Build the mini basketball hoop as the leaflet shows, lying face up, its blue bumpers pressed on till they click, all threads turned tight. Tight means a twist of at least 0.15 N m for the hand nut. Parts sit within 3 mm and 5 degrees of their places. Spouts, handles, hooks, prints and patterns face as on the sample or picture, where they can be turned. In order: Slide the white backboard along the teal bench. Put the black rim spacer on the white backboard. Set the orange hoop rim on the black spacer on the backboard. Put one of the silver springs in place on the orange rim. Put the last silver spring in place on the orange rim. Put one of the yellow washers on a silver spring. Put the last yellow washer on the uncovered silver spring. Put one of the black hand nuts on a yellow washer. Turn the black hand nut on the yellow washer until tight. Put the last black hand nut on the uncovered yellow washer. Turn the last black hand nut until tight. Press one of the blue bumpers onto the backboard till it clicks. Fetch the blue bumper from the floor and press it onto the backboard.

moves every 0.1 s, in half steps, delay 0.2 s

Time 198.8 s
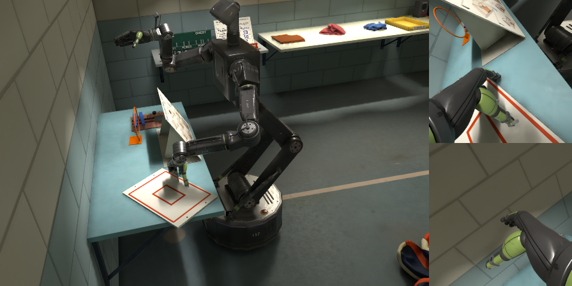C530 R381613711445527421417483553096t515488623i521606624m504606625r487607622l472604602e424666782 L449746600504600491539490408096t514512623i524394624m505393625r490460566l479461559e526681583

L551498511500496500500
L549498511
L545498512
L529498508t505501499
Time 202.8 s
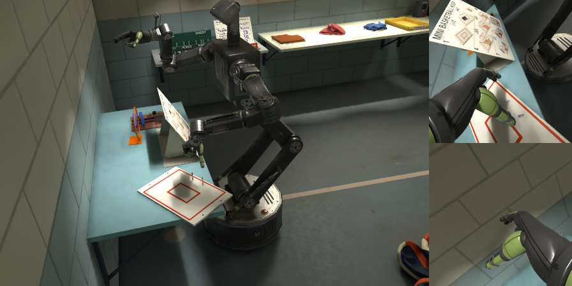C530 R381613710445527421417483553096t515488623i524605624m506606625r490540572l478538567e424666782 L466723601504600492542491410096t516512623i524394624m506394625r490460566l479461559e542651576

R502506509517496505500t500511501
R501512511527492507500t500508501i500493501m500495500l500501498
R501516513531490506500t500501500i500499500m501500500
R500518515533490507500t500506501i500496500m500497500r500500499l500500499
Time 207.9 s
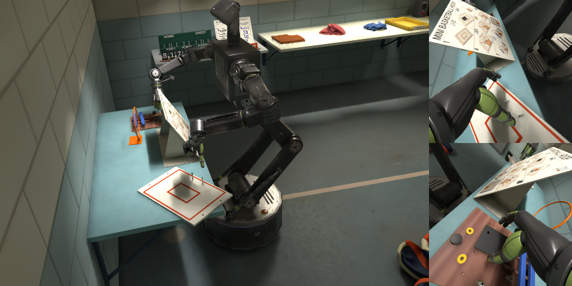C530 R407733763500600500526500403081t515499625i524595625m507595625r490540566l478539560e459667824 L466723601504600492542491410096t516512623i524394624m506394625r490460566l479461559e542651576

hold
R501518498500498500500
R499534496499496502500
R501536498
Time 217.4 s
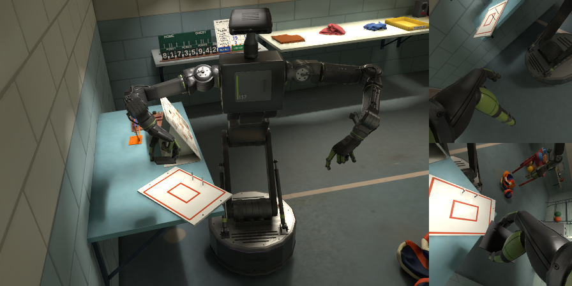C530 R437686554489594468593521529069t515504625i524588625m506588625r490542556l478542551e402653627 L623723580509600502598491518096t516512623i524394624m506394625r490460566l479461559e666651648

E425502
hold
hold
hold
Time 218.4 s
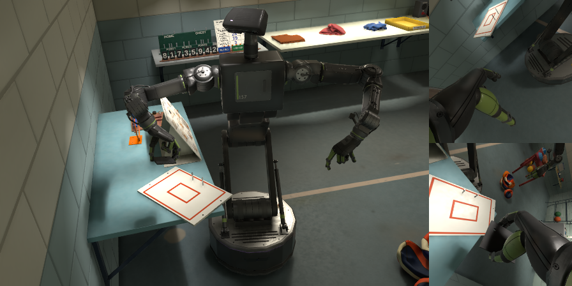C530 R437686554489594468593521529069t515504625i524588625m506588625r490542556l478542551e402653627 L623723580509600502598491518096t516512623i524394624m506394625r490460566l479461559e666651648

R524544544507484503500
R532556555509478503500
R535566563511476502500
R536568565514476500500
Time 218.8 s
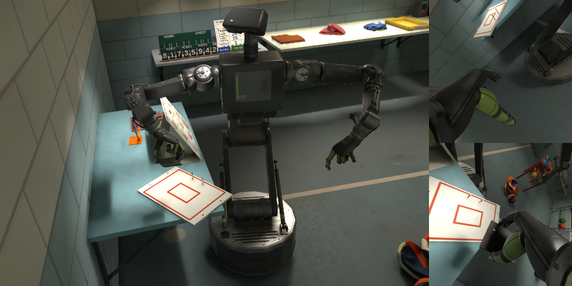C530 R442695562490595472589521540069t515504625i524588625m506588625r490542556l478542551e401653631 L623723580509600502598491518096t516512623i524394624m506394625r490460566l479461559e666651648

R537568567517476501500
R537568567519478499500
R537568567521478498500
R539566565521478496500
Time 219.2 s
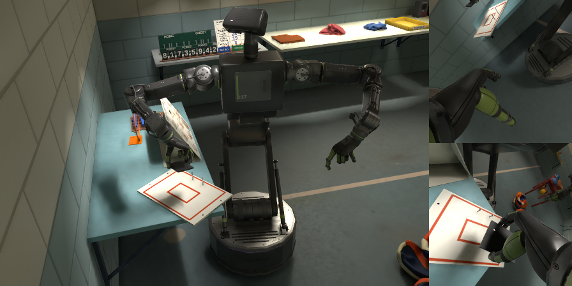C530 R450711577493598482580516557069t515504625i524588625m506588625r490542556l478542551e401655633 L623723580509600502598491518096t516512623i524394624m506394625r490460566l479461559e666651648

R535566563521480496500
R532564558521482496500
R520556537515488497500
R509546518506494498500
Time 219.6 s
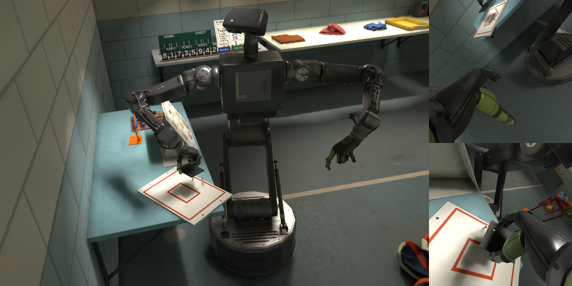C530 R457724589497600495572505569069t515504625i524588625m506588625r490542556l478542551e402660632 L623723580509600502598491518096t516512623i524394624m506394625r490460566l479461559e666651648

R502524506
R499508503
hold
hold
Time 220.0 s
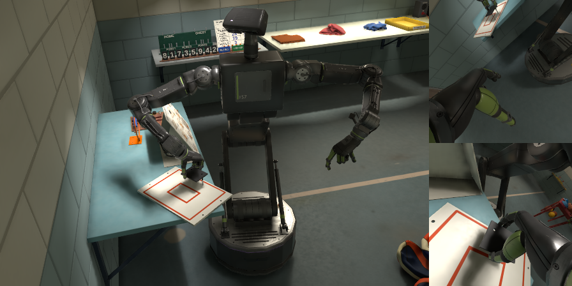C530 R459732593499600500569501573069t515504625i524588625m506588625r490542556l478542551e404666631 L623723580509600502598491518096t516512623i524394624m506394625r490460566l479461559e666651648

hold
hold
R499496498
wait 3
R502506499501500502500
R502512499502500503500
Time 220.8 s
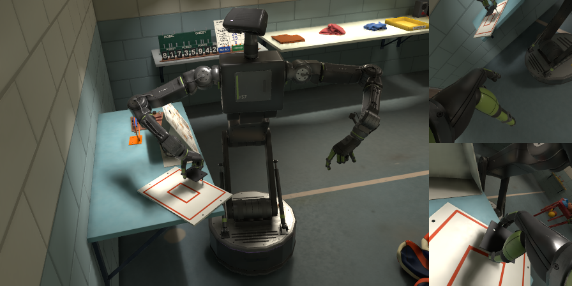C530 R459732593499600500569501573069t515504625i524588625m506588625r490542556l478542551e404666631 L623723580509600502598491518096t516512623i524394624m506394625r490460566l479461559e666651648

R502514499
R500512500
R501512502
R501510502
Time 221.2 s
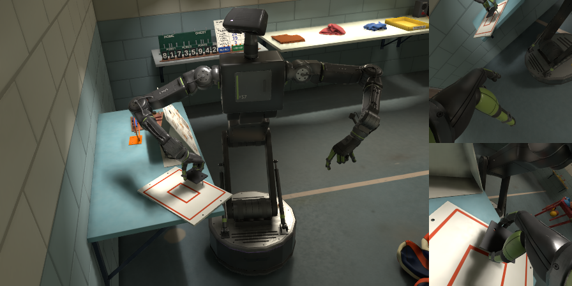C530 R459735593497600501569501573069t515504625i524588625m506588625r490542556l478542551e405668630 L623723580509600502598491518096t516512623i524394624m506394625r490460566l479461559e666651648

R498506501t502524498m499489499r499501500
hold
hold
R500498500
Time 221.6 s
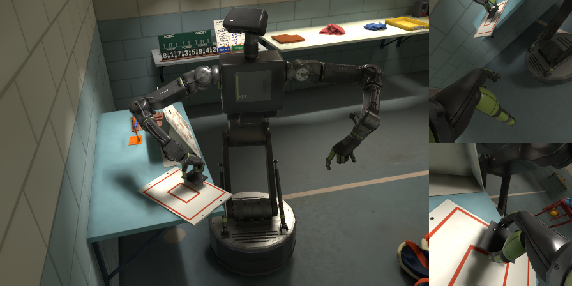C530 R459736593497600501569501573069t515504625i524588625m506589625r490542556l478542551e405668630 L623723580509600502598491518096t516512623i524394624m506394625r490460566l479461559e666651648

R500502500
R500516500
R500530500
R498532501
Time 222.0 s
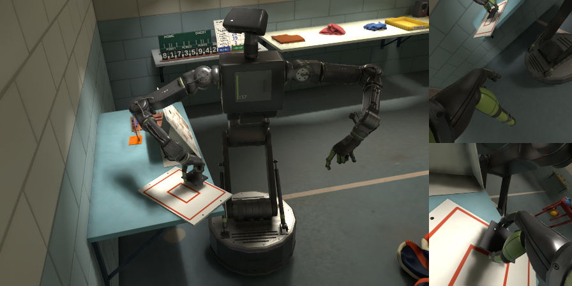C530 R459738593497600501569501573069t515504625i524588625m506589625r489543556l478542551e406669630 L623723580509600502598491518096t516512623i524394624m506394625r490460566l479461559e666651648

R498524501
R500512500
Rt501518500i500490500m500492500
Rt500506500i500497500m500497500
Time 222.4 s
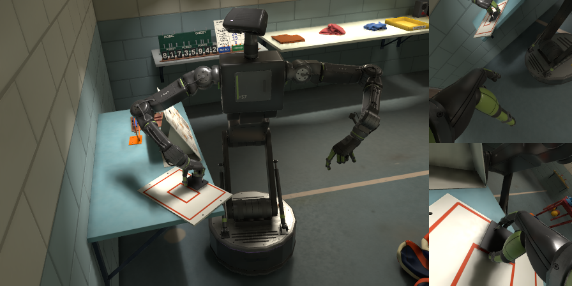C530 R459743593497600501569501572069t515504624i524588625m506589625r489543556l478542551e407672629 L623723580509600502598491518096t516512623i524394624m506394625r490460566l479461559e666651648

Rt500499500i500501500m500501500
R498496501t500497500i500503500m500503500
Rt500495500i500505500m500505500
Rt500495500i500507500m500506500r500499502l501498503
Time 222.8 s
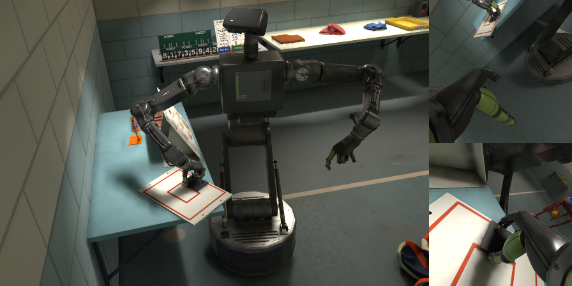C530 R459743593497600501569501572073t515502624i524590625m506591626r489543556l478542551e407672629 L623723580509600502598491518096t516512623i524394624m506394625r490460566l479461559e666651648

Rt500497500i500504500m500504500r500498506l501497504
Rr500499504l500498504
R500492500r500499503l501498504
R500476500t500501500r500500502
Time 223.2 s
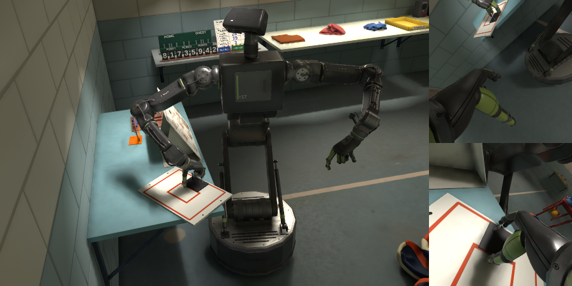C530 R459743593497600501569501572083t515498624i524595625m506596626r490541560l478540555e407672629 L623723580509600502598491518096t516512623i524394624m506394625r490460566l479461559e666651648

R497458499l501499503
R493444500r500500502
R484444498r500500502
R473458496r500500502l500500501
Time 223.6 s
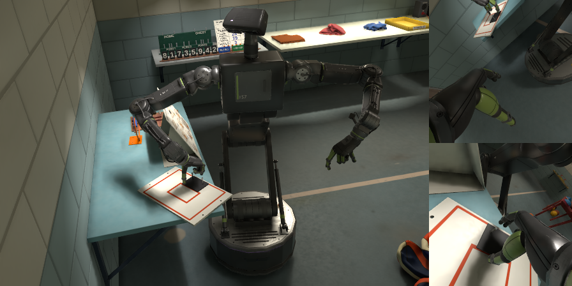C530 R459735592497600500569502573082t515498624i524595625m506596626r490541563l479538558e405668630 L623723580509600502598491518096t516512623i524394624m506394625r490460566l479461559e666651648

R472474497r500500502l500501501
R482488498
hold
R500500500
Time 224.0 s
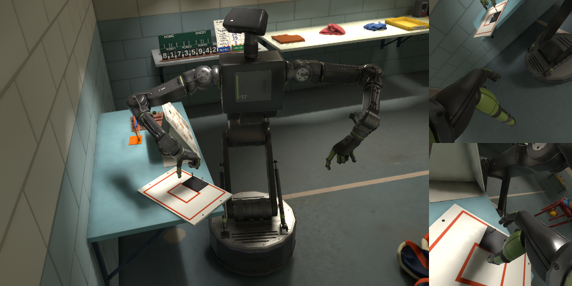C530 R454729592497600500569502573082t515499624i524595625m506596626r490541565l478539559e403664632 L623723580509600502598491518096t516512623i524394624m506394625r490460566l479461559e666651648

hold
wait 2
R499500503
hold
hold
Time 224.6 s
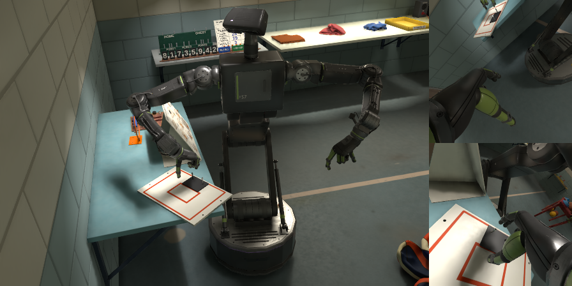C530 R454729592497600501569501573082t515499624i524595625m506596626r490541565l478539559e403663632 L623723580509600502598491518096t516512623i524394624m506394625r490460566l479461559e666651648

R500500500
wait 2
Rt500499500i500501500r500499501
Rt500496500i499505500m500502500r500498510l500500502
Rt500492500i498508500m499506500r499507536l501498521
Rt500491499i497509499m498509500r497532552l498517544
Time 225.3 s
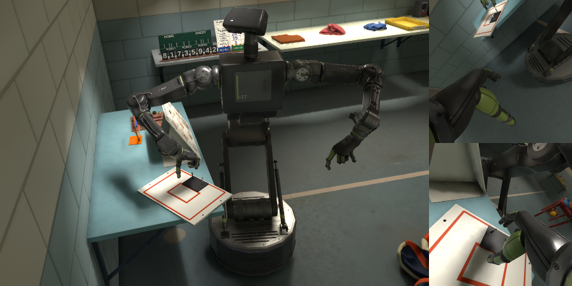C530 R454729592497600501569501573083t515498624i524596625m506596626r490540566l478539559e403663632 L623723580509600502598491518096t516512623i524394624m506394625r490460566l479461559e666651648

Rm498508500r498560544l494553544
Rt500497499r499555522l492565522
Rr500537503l495546501
Rr500517498l500517494
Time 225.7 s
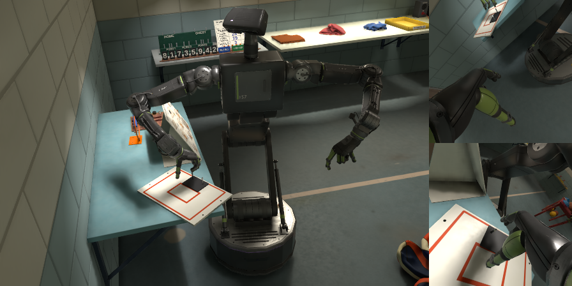C530 R454729592497600501569501573096t515489623i521605625m504604626r488568619l477555604e403663632 L623723580509600502598491518096t516512623i524394624m506394625r490460566l479461559e666651648

Rt500506501i500497500m500497499r500500498l500497501
R484498498498502501500t500516501i500488500m500489499r500490499l500494503
R464498497496504505500t500516501i500489500m500489500r500488500l500493504
R438496493493506507500t500512500i500492499m500487500r500488500l501484503
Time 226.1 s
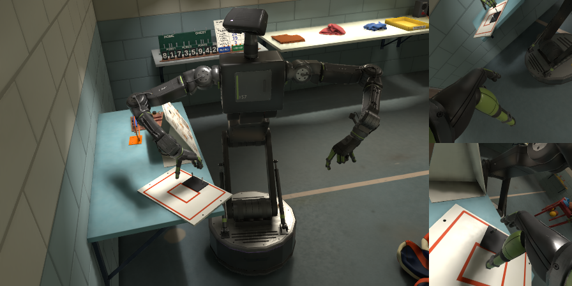C530 R454729592497600500569502573096t515491624i521601626m504604625r488602622l472598606e403663632 L623723580509600502598491518096t516512623i524394624m506394625r490460566l479461559e666651648

R418496490488508508500t500512500i500491499m500488500r500487500l501491502
R406496488487510509500t500514500i500488500m500488500r500488500l500486501
R401496489488510511500t500513500i500488500m500488500r500488500l500489500
R401496489488510511500t500510500i501488500m500488500r500488500
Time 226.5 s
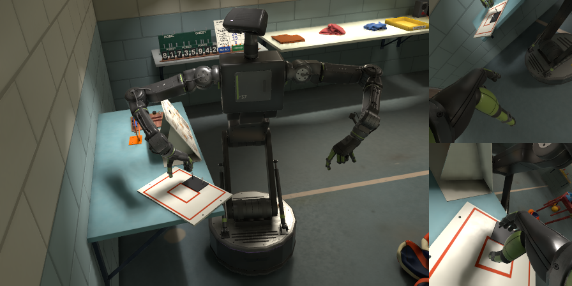C530 R439729590492600494572510568063t515509624i520587625m504587625r488585621l473584609e400654638 L623723580509600502598491518096t516512623i524394624m506394625r490460566l479461559e666651648

R401496489488510511500t500509500i501488500m500488500r500488500l500491499
R398496488488510511500t500509500i500488500m500488500r500490500l500496500
R398496488488510511500t500502500i500498500m500499500r500497500l500499500
R401496489488510511500t500501500i500498500m500498500r500498500l500499500
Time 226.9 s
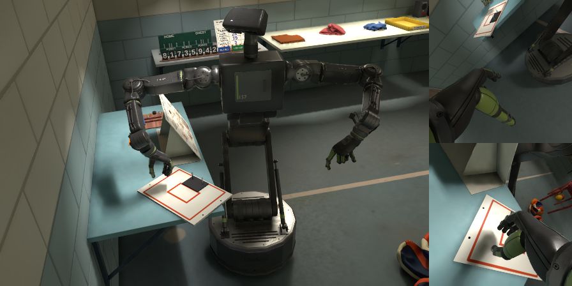C530 R417728587484598486576521561035t515523625i521572625m504573625r488571622l473571609e399646642 L623723580509600502598491518096t516512623i524394624m506394625r490460566l479461559e666651648

R403496488488510511500t500504499i500497500m500498500r500498500
R403496488489508512500t501513497i500491499m500494499r500498500
R407496487489508512500t500501500i500499500m500499500
R424496491489508509500t501507498i500496499m500498499
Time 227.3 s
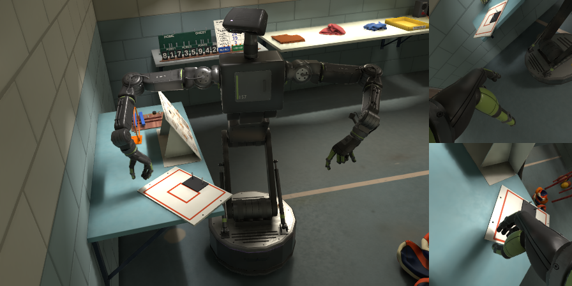C530 R395728584476595479579531553026t515527624i521567625m504568625r488567622l472569609e399643644 L623723580509600502598491518096t516512623i524394624m506394625r490460566l479461559e666651648

R445496493492506506500t500495501i500502500m500499500
R469498497496504505500t500497501m500499500
hold
hold
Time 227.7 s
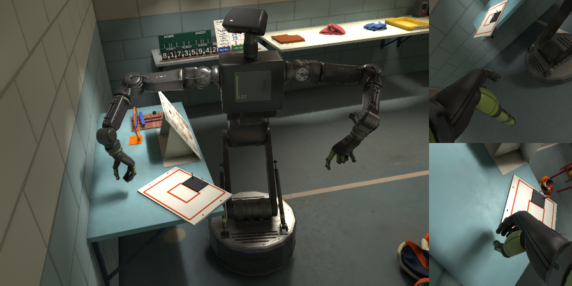C530 R381727582470592475580538547017t516533623i521563625m504566625r488567622l472569609e399644643 L623723580509600502598491518096t516512623i524394624m506394625r490460566l479461559e666651648

hold
hold
hold
hold
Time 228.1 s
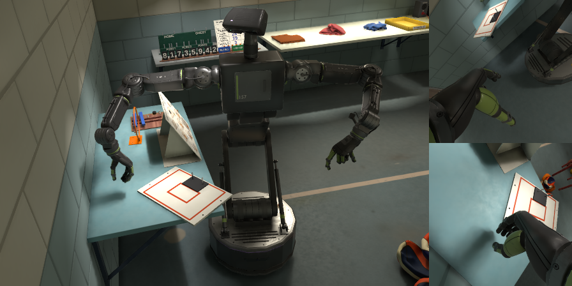C530 R380727582469592475579540546023t515528624i521565625m504566625r488567622l472569609e399644643 L623723580509600502598491518096t516512623i524394624m506394625r490460566l479461559e666651648

R503496501
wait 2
R502498499
hold
B498499499
B491497494
B480493487
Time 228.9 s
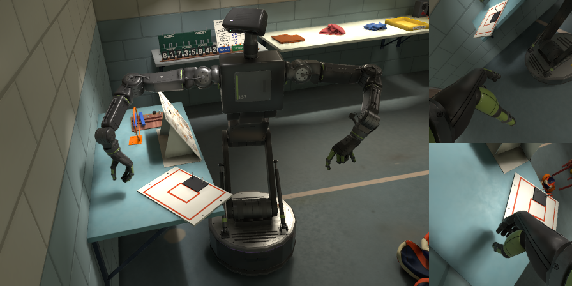C530 R380727582469592475579540546023t515528624i521565625m504566625r488567622l472569609e398644644 L623723580509600502598491518096t516512623i524394624m506394625r490460566l479461559e666651648

B469489479
B458486472
B449484466
B443482462
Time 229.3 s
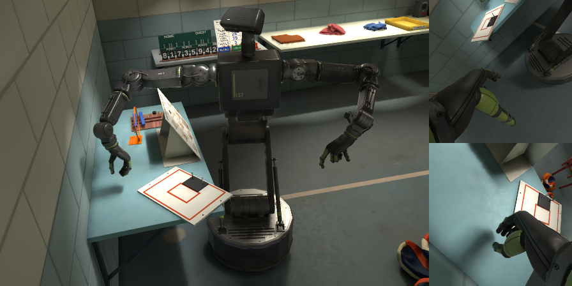C530 R371727603467592477582540541023t515528624i521565625m504566625r488567622l472569609e393643664 L614723587509600501599491512096t516512623i524394624m506394625r490460566l479461559e661650652

B439480460
B438480459
B440481460
B444482462
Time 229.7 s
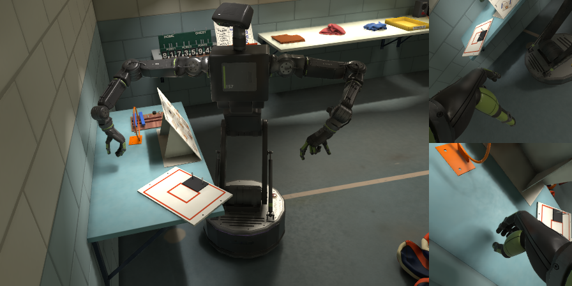C530 R359727643465592480586540533023t515528624i521565625m504566625r488567622l472569609e388644695 L598723602509600500600491502096t516512623i524394624m506394625r490460566l479461559e653651660

B450484466
B458486471
B467489478
B478493485
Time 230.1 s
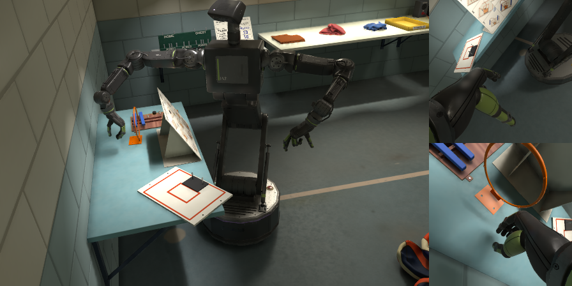C530 R350727690463592484589540522023t515528624i521565625m504566625r488567622l472569609e385644743 L583722621509600499599491490096t516512623i524394624m506394625r490460566l479461559e643651672

B490497493
hold
hold
hold
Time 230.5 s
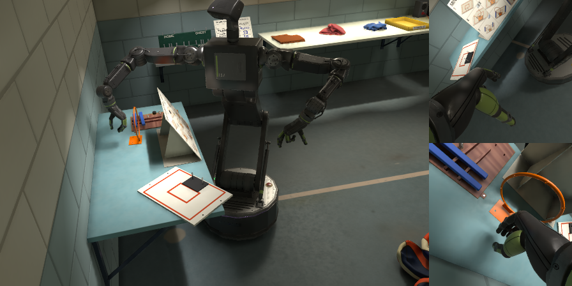C530 R349727700463592485590540520023t515528624i521565625m504566625r488567622l472569609e385644753 L579723625509600499599491487096t516512623i524394624m506394625r490460566l479461559e641652675

hold
hold
hold
hold
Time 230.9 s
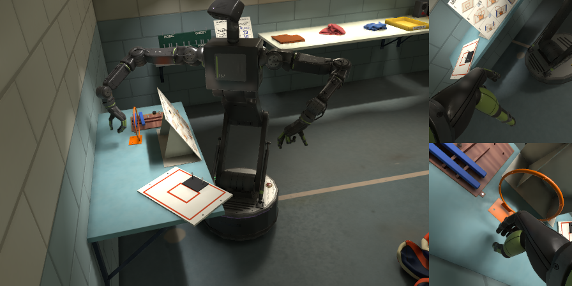C530 R349727700463592485590540520023t515528624i521565625m504566625r488567622l472569609e385644753 L579723624509600499599491487096t516512623i524394624m506394625r490460566l479461559e641651675

hold
R513504500503498492500
R525510504507496482500
R533516503510494475500
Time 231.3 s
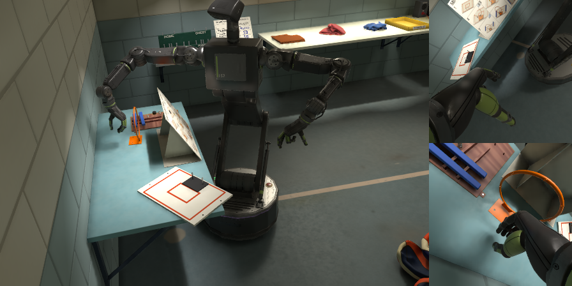C530 R350727700465592486590538521023t515528624i521565625m504566625r488567622l472569609e385645752 L579723624509600499599491487096t516512623i524394624m506394625r490460566l479461559e641651675

R537520504512494472500
R542522505514494470500
R541522507514494470500
R536518506511494473500
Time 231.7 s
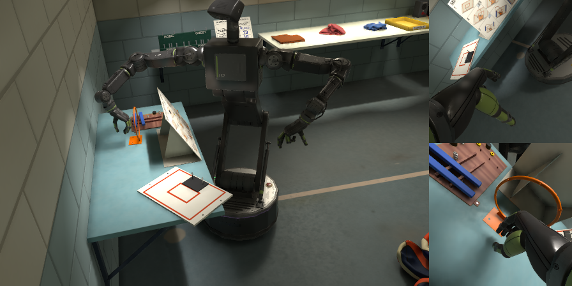C530 R358732701485599493595516527023t515528624i521565625m504566625r488567622l472569609e385653748 L579723624509600499599491487096t516512623i524394624m506394625r490460566l479461559e641651675

R527514504509494479500
R516508502507496488500
R507502501
hold
